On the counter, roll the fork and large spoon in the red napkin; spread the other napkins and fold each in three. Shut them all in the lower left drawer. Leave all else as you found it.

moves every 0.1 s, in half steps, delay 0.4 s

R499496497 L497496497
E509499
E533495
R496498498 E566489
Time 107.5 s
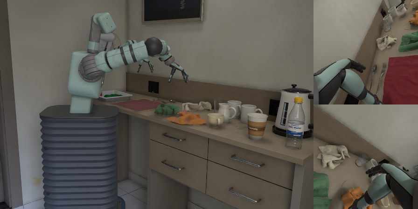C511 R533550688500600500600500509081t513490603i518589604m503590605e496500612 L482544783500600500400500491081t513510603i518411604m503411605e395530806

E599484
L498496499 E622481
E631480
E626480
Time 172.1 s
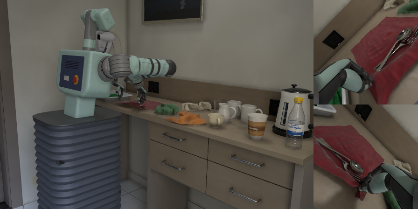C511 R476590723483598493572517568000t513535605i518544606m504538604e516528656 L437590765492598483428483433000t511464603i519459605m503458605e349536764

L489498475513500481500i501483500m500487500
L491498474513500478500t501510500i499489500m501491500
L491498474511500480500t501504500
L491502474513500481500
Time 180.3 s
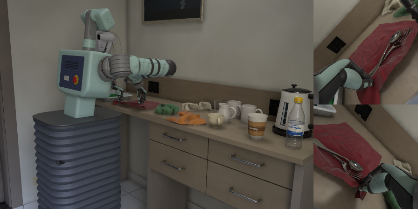C511 R476590723483598493572517568000t513535605i518544606m504538604e516528656 L439594759501600494427497432000t512464605i518461604m506459606e348544762

L491490481510500481500t500529500i501475499m499477499
L493488482511500480500t500517500i500486499m499486499
L493488482511500480500t500507500
L491490481511502480500
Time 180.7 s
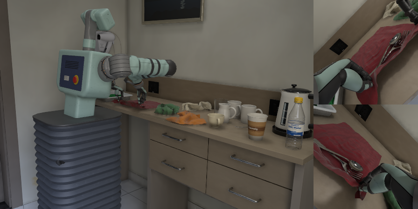C511 R476590723483598493572517568000t513535605i518544606m504538604e516528656 L439593757508600498427504432009t513470604i518449606m504448606e346544762

L494492481511502480500
L497496481511500480500
L504502483514500480500i500501500
L508510485514502480500
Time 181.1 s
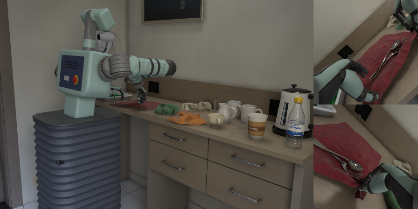C511 R476590723483598493572517568000t513535605i518544606m504538604e516528656 L437591754525597507429523434050t513492605i518429605m503430605e338546757

L510512487513502481500
L512512490513502481500
L516508497508500488500
L519502507505500496500
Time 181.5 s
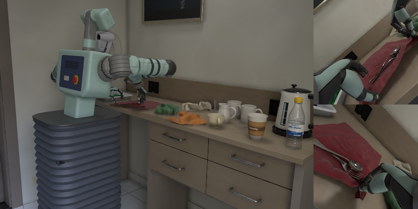C511 R476590723483598493572517568000t513535605i518544606m504538604e516528656 L438591751540590516433540438050t513492605i518430605m503429605e334554752

L520500514
L520498517e519498513
L519498516e519498513
L517498514e516500510
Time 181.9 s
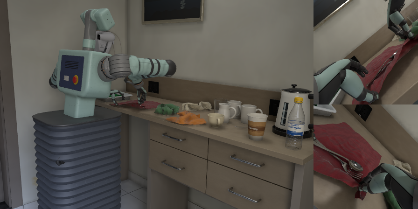C511 R476590723483598493572517568000t513535605i518544606m504538604e516528656 L442594751548585521437550441050t513492605i518430605m503429605e335561748

L512498508e512502508
L507496505
hold
L502496499
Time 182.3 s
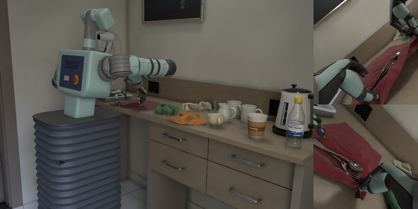C511 R476590723483598493572517568000t513535605i518544606m504538604e516528656 L446594755548585521437550441050t513492605i518430605m503429605e337561750

hold
hold
L497496497498500501500t500499500i500503500m500503500
L495494497498498504500t500493500i500508500m500508500
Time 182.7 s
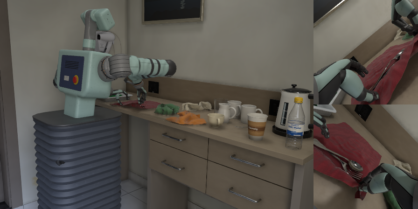C511 R476590723483598493572517568000t513535605i518544606m504538604e516528656 L447594756547585521437550441050t513492605i518430605m503429605e339562751

L492492497498498510500t500490500i500505500m500510500
L490492495496498514500i500505500m500505500
L489494496494496518500t500496500i500504500m500504500
L487494498494496518500i500503500m500501500
L487496498492498518500t500492498i500506499m500504499
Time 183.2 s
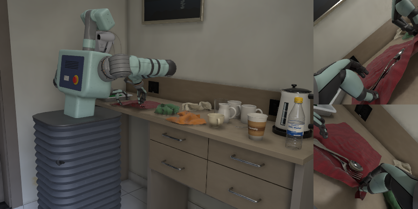C511 R476590723483598493572517568000t513535605i518544606m504538604e516528656 L446594756544587521435547440039t513487605i518436606m503436605e339560752

L489498499492498518500t500496499i500503500m500501500
L490500501493498519500t500499500i500501500
L490500501493498519500i500498500
L489500502492498518500t500503500
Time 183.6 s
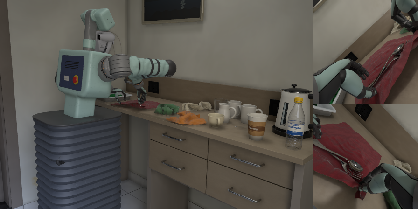C511 R476590723483598493572517568000t513535605i518544606m504538604e516528656 L443593756532593517431535436030t513482605i518439605m503439605e341556755

L489502502492498518500i500499500
L490502501493500517500t500501500
L492502499493500517500
L494506500
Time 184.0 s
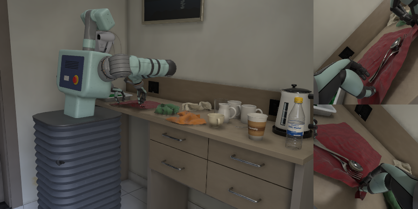C511 R476590723483598493572517568000t513535605i518544606m504538604e516528656 L441594756520597512429523434028t513480605i518440605m503440605e343554757

L497510500498498504500
L499512498
L500510497
L500506497
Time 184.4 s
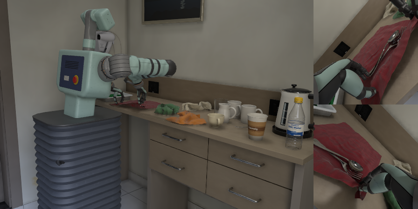C511 R476590723483598493572517568000t513535605i518544606m504538604e516528656 L438596757508599507427510432029t513482604i518440605m503440605e346551759

L499504496
L500504497
hold
hold
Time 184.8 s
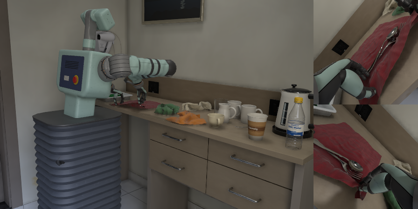C511 R476590723483598493572517568000t513535605i518544606m504538604e516528656 L438598757507600506427509432029t512482604i518440605m503440605e346552759

L500504497497500503500e507494505
L500504497495500507500t501501500e509492508
L502504499494500508500t502502501
L502504499492500507500
L499502498495500504500
